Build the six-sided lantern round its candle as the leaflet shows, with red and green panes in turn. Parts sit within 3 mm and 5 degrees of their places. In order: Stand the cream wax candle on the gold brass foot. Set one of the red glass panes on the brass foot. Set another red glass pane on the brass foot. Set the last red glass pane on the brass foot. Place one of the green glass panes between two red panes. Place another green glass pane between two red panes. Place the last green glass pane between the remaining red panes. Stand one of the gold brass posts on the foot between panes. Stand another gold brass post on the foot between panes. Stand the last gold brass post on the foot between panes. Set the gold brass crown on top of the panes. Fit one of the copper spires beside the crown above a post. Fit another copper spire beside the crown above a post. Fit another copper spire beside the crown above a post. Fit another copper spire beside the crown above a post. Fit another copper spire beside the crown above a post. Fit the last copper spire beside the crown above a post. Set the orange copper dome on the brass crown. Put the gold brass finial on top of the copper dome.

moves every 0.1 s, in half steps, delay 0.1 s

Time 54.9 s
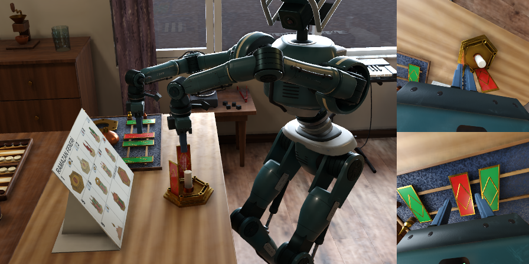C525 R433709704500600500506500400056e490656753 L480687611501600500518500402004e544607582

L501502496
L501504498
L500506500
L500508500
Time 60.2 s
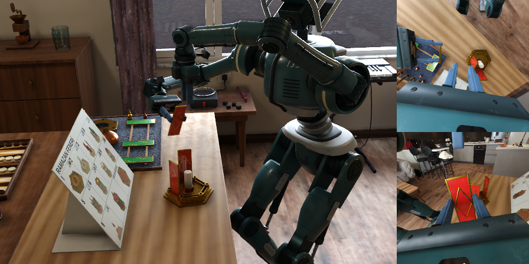C525 R477675645547520414415485450045e496670752 L485652634500600500545500411024e550589595

R547500440483502466500 L502540507e495506504
R533498457489502479500 L502540501e496506502
R517498478496500489500 L500524500
L500510500
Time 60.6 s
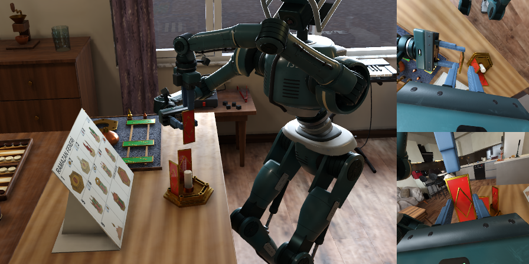C525 R486675633547499412412499453045e500682745 L485659635500600500547500412024e549590597

R500500500500500500500
L500500500
hold
hold
hold
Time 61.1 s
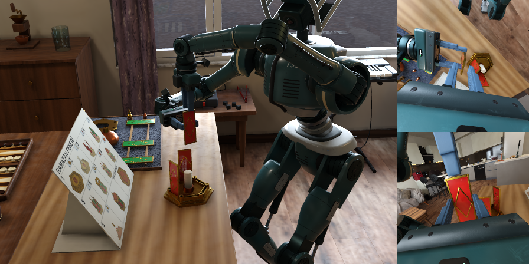C525 R486675633547499412412500453045e500683745 L485660635500600500547500412024e548591597

L500514500
L502528501500500500489
L502534501
L500530500
